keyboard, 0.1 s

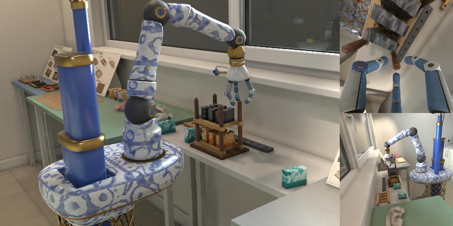R 256 409 1576, 6 99 12, 84 -11 52, 44, tips 0 -30 147, 26 15 146, -26 15 146. Base. Camera 627, -1 27 96, 100 5 0

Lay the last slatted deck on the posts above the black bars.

> a4 r18 w8 thumb 0 -1 0 index 2 1 0
